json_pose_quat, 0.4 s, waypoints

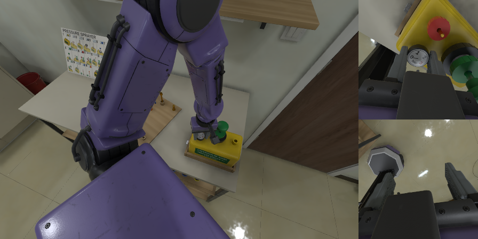R 415 -569 465, 0 0 -100, 0 -100 0, 94. L 368 213 174, 1 1 -100, 81 -59 0, 38. Base. Head 48 56. Camera 97 52 746, 37 42 -83, 74 -67 0
{"right": {"position": [0.415, -0.569, 0.465], "rotation": [0.000, 1.000, 0.000, 0.001], "gripper": 0.094}, "left": {"position": [0.368, 0.213, 0.174], "rotation": [0.001, -0.891, -0.455, -0.004], "gripper": 0.038}, "base": [0.000, 0.000, 0.000], "head": [0.839, 0.977]}

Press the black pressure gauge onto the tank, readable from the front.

{"right": {"position": [0.416, -0.569, 0.465], "rotation": [0.000, 1.000, 0.000, 0.000]}, "left": {"rotation": [0.001, -0.891, -0.455, -0.003], "gripper": 0.051}}
